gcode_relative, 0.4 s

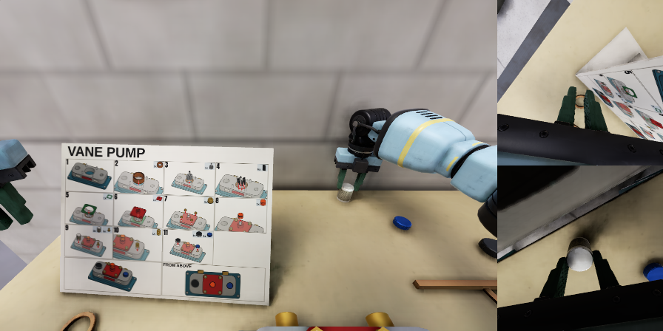R 696 -321 59, 1 -2 -100, -26 -97 1, 39. L 441 386 186, 1 0 -100, 50 -87 0, 14. Base. Camera 236 0 408, 86 0 -51, 0 -100 0

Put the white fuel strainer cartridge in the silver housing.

T1 G91 G1 X-24.2 Y15.3 Z21.0 A-0.1 B0.0 C0.8 S28.5
